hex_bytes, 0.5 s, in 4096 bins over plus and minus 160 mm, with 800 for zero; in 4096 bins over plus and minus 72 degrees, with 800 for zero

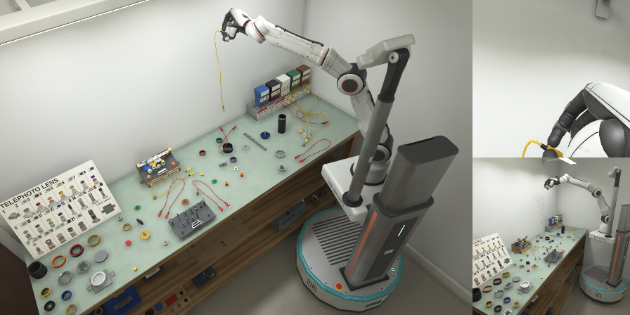R -105 647 1446, -59 69 42, 3 -50 87, 0, tips 25 53 155, 26 79 156, 9 64 89, -14 61 79, -31 59 72. Base. Camera 2110, -5 72 69, 100 7 0

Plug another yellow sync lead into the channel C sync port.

8078037F8800800800FFF800800800800800800800800800800800800800800800800800800
